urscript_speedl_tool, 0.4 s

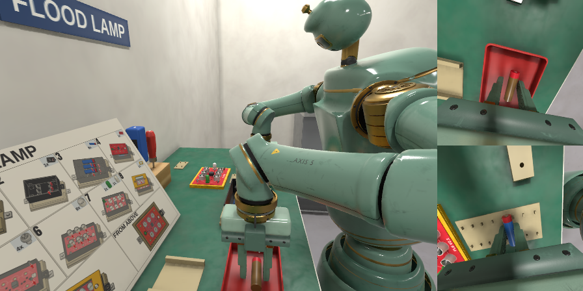R 136 341 798, 1 100 0, 98 -1 -18, 17. L 55 341 366, 0 100 1, 99 0 -16, 30. Base. Camera 1137, -1 27 96, 100 3 0

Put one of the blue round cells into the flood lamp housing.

speedl(in_tool([-0.006, 0.000, -0.114, 0.00, 0.00, 0.00]), a=5) # right
rq_move(255) # right
speedl(in_tool([0.000, 0.000, -0.108, 0.00, 0.00, 0.00]), a=5) # left
rq_move(186) # left
set_base([0.000, 0.000, 0.000])
